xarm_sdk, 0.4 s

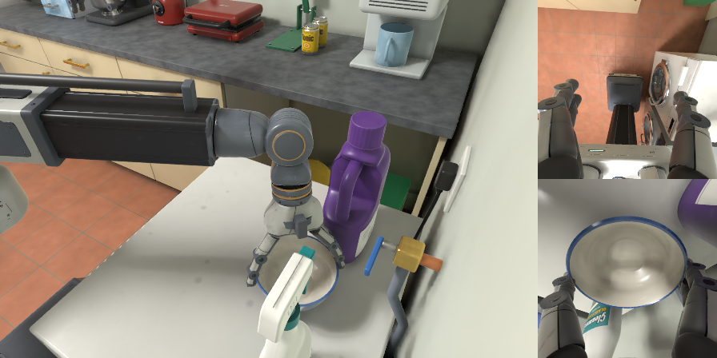R 293 -755 76, -15 -15 -98, 71 -70 0, 126, tips 0 -78 143, 12 77 145, -12 77 145. L 581 -15 343, 0 0 -100, 0 -100 0, 126, tips 0 75 145, 12 -74 147, -12 -74 147. Camera -17 -896 574, 64 40 -65, 50 -86 -3
right.set_servo_cartesian([292.5, -754.9, 76.0, -179.9, 12.0, 45.4])
right.set_gripper_position(850)
right.move_thumb(0.0, -78.5, 143.4)
right.move_index(11.5, 76.7, 144.5)
right.move_middle(-11.5, 76.9, 144.8)
left.set_servo_cartesian([580.8, -15.2, 343.1, -179.9, 0.1, 0.0])
left.set_gripper_position(850)
left.move_thumb(0.0, 75.2, 145.4)
left.move_index(11.5, -74.1, 146.5)
left.move_middle(-11.5, -74.1, 146.5)

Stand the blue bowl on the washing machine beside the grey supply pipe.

right.set_servo_cartesian([298.7, -816.8, 72.5, -180.1, 11.8, 49.5])
right.set_gripper_position(828)
right.move_thumb(0.0, -51.9, 151.1)
right.move_index(11.5, 55.3, 151.3)
right.move_middle(-11.5, 58.4, 150.8)
left.set_servo_cartesian([580.7, -15.3, 343.1, -180.0, 0.0, 0.0])
